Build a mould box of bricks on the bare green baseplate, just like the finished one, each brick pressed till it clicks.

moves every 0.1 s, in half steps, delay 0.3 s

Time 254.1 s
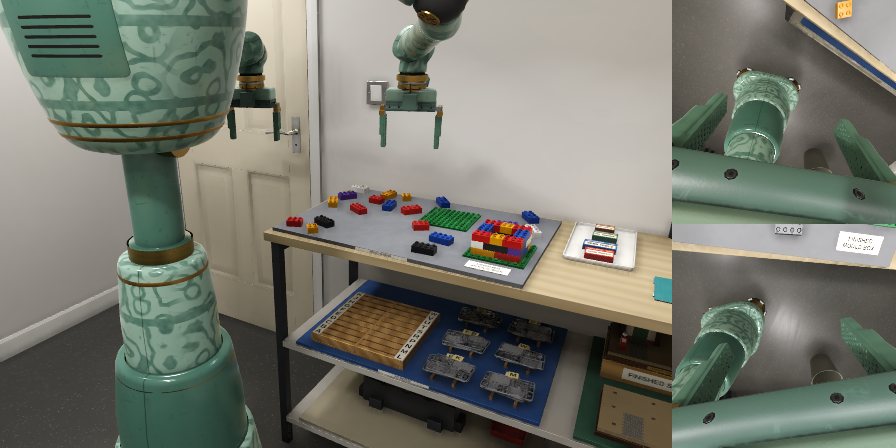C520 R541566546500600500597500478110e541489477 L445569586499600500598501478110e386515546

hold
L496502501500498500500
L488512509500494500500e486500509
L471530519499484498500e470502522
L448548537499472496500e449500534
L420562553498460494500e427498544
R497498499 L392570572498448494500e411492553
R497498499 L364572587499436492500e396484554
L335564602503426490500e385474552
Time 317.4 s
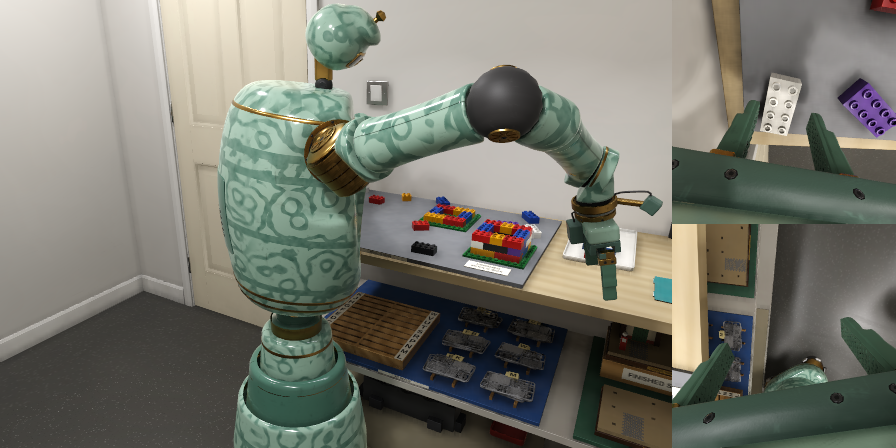C520 R618610461526597505481510402110e552526418 L520638720500600500435500424049e475575665

L500508500
hold
hold
L500498500500500500460
L500500500500500500460
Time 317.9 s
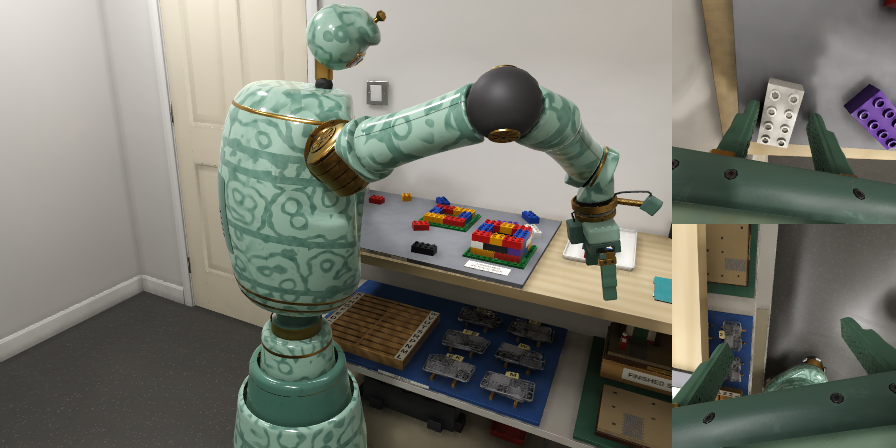C520 R618610461526597505481510402110e552526418 L520642720500600500435500424049e476578664

L500500500500500500465
hold
L501492497500494500500
L504480492500486500500
L515468473500468500500
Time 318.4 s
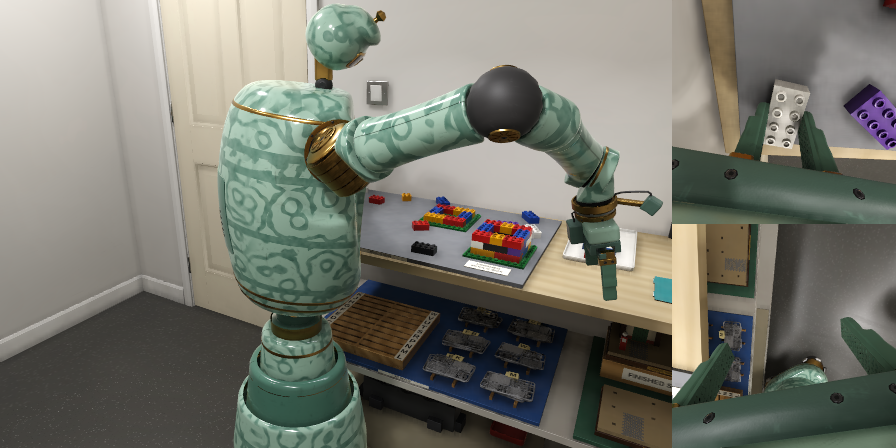C520 R618610461526597505481510402110e552526418 L520642720500600500435500424030e476578664

L538466441500444500500
L555470413498432501500
L564474397497434499500
L568478391497442499500e500462506
L570482391497446499500e517474506
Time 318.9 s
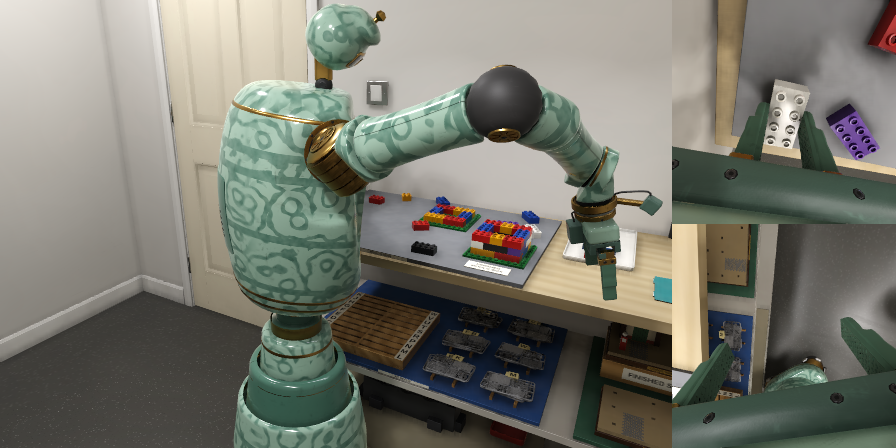C520 R618610461526597504481510402110e552526418 L524637715500600501455501411030e472573665

L569484393498450501500e529508502
L571486392497452499500
L573488392497452499500
L573490392498452501500
L573492394500452500500
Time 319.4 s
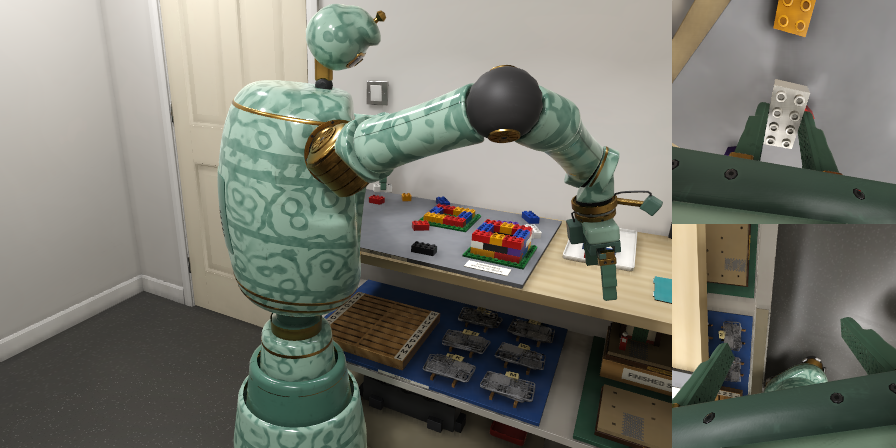C520 R618610461526597504481510402110e552526418 L542632688499600501506501400030e473567666

L573496394500448500500
L569498398499446498500
L564502403499444498500
L555506418500444500500e565530474
L543510433498446501500
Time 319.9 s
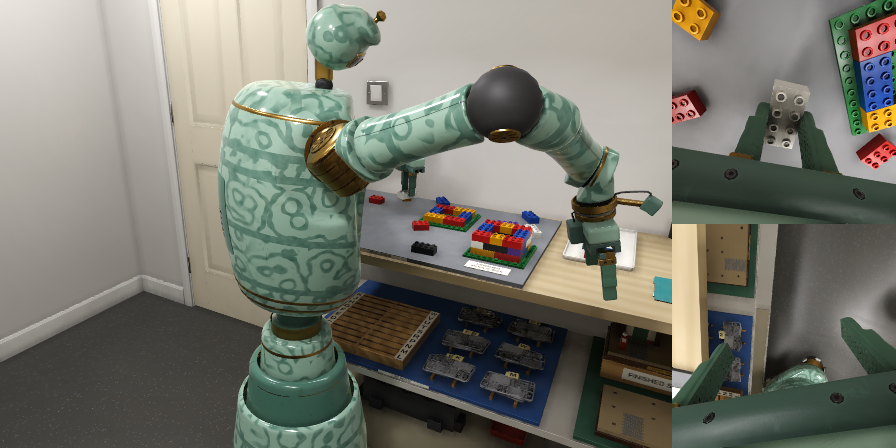C520 R618610461526597504481510402110e552526418 L561630660499600501548501412030e489580663

L529512453497456499500
L517514472499470498500
L508512486500484500500
hold
L500502500
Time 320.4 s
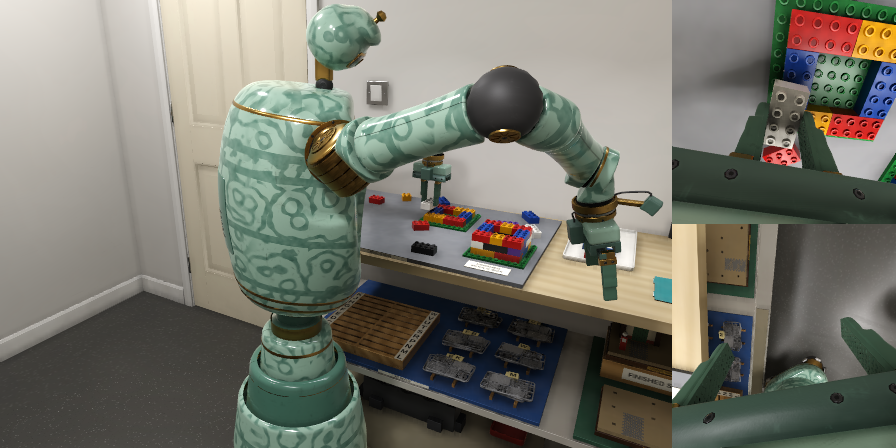C520 R618610461526597504481510402110e552526418 L574632640500600500582500443030e504587657

hold
hold
L500504500501500497500
L501508502
L499508503501502497500
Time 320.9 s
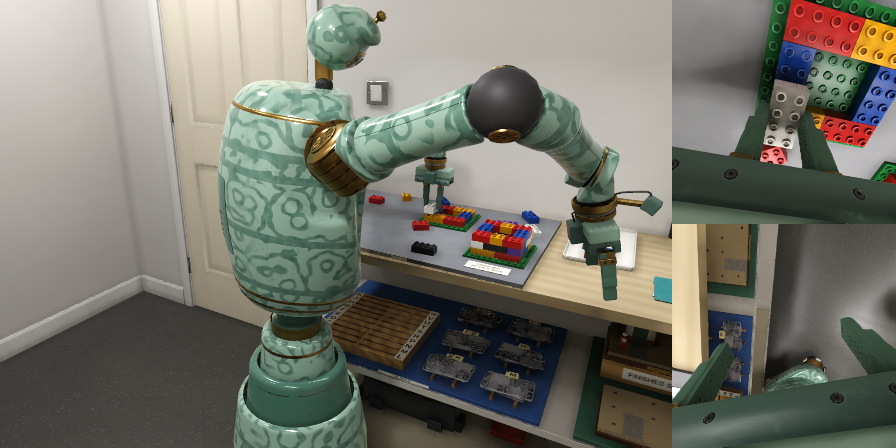C520 R618610461526597505481510402110e552526418 L575634638499600500586500449030e506588656

L495504504
L498502501
L504502499
L506508498
L502516499
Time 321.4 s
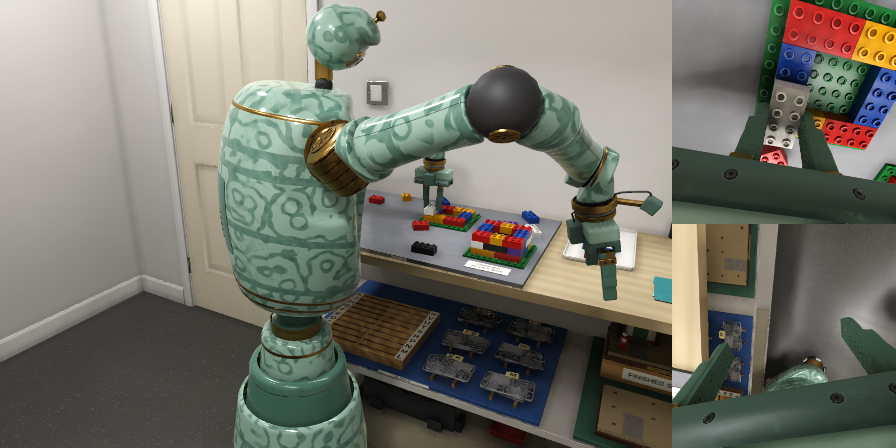C520 R618610461526597505481510402110e552526418 L575635638501600501586499449030e505589656

L497524499
L497532499
L497530499
hold
hold
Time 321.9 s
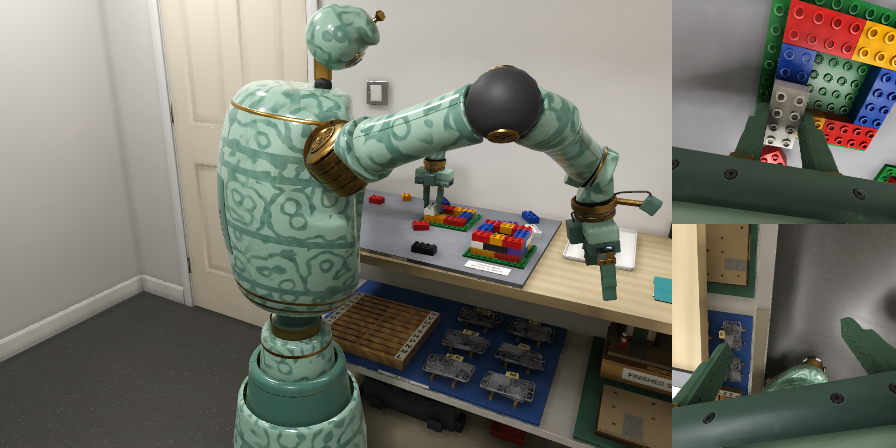C520 R618610460526597505481510402110e552526418 L576636638502600501586499449030e505589655

L497514499
L498502501500500500500
L498500501
L498500501500500500515
hold
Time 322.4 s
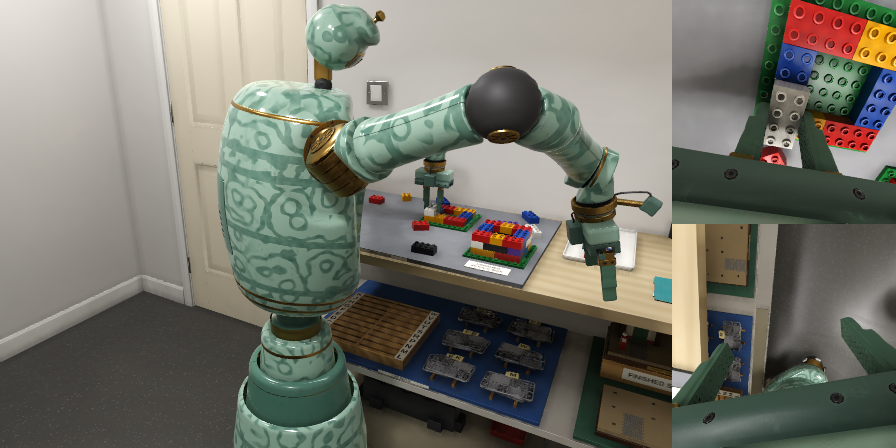C520 R618610460526597505481510402110e552526418 L576636638502600501586499449030e505589655

hold
hold
L499494498
L498474501
L490456508500504500500
L463456533500518500500e463474522
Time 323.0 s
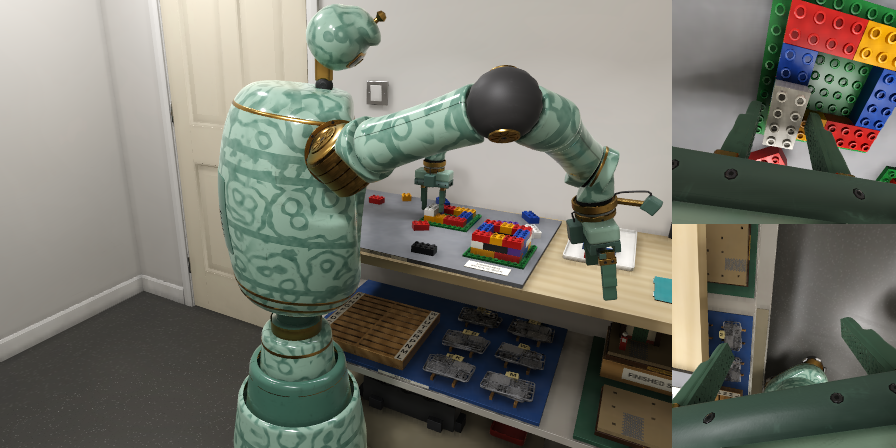C520 R618610461526597505481510402110e552526418 L575636638502600501586499449045e505589656

L433468561500530500500
L412482580499530503500
L404492585499526503500
L404500585499522503500
L404502585500520500500
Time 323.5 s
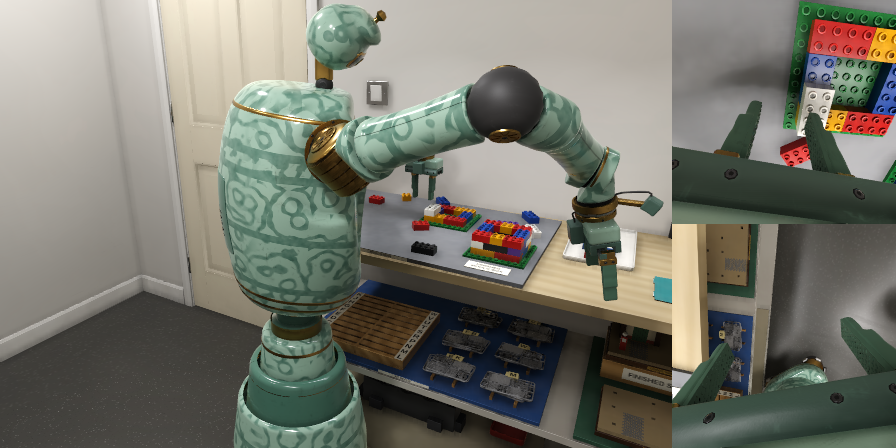C520 R618610461526597505481510402110e552526418 L566627647502600501578499437045e497583660

L406504584500520500500
L408504586500522500500
L407506588500520500500e470382481
L405508589500520500500
L406514586500522500500
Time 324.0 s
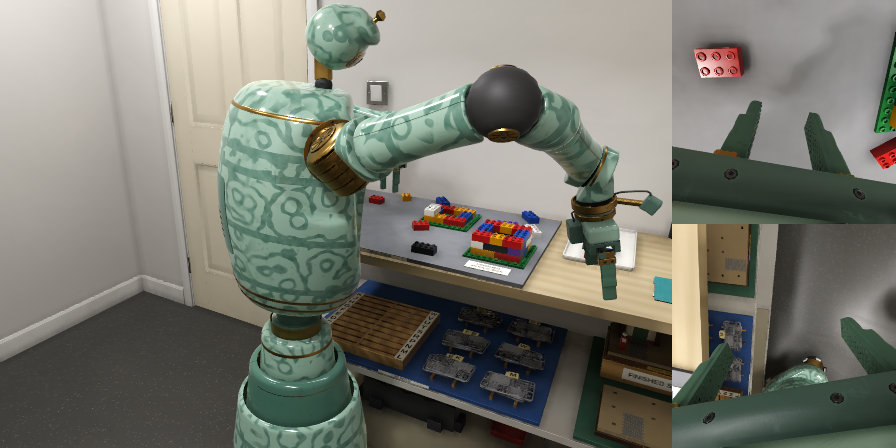C520 R618610461526597505481510402110e552526418 L541628670501600500563500423045e473553667

L410516585501522502500
L421520574501524502500
L433522561500524500500
L453524541500520500500
L470522524501514502500
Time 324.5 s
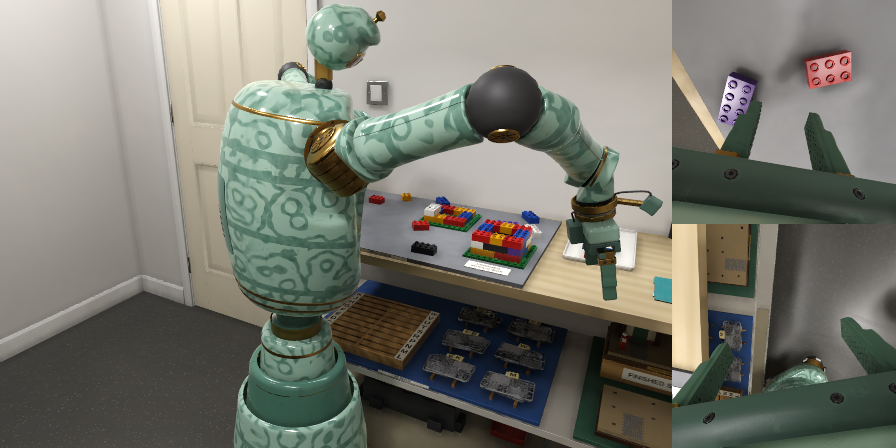C520 R618610461526597505481510402110e552526418 L517631692500600500548500412045e466535663

L487514511
hold
hold
hold
hold
